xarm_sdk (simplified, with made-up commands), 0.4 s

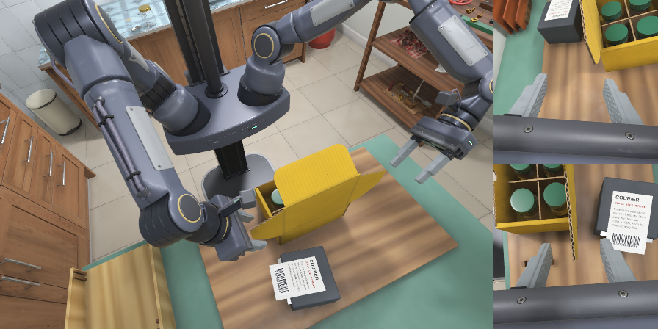R 559 -97 208, 0 50 -87, 100 0 0, 55. L 579 288 206, 18 -80 -58, -91 8 -40, 65. Base. Camera 744 -127 719, -56 14 -82, 39 91 -12
right.set_servo_cartesian([559.1, -96.7, 208.1, -179.7, -30.0, 89.7])
right.set_gripper_position(426)
left.set_servo_cartesian([579.3, 288.1, 206.1, -145.3, -45.5, -121.5])
left.set_gripper_position(499)
base.move(0.0, 0.0, 0.0)

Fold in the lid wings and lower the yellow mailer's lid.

right.set_servo_cartesian([558.9, -91.0, 197.5, -179.8, -30.0, 89.5])
left.set_servo_cartesian([618.5, 263.5, 194.2, -177.2, -50.1, -93.0])
base.move(-0.1, -0.1, 0.0)
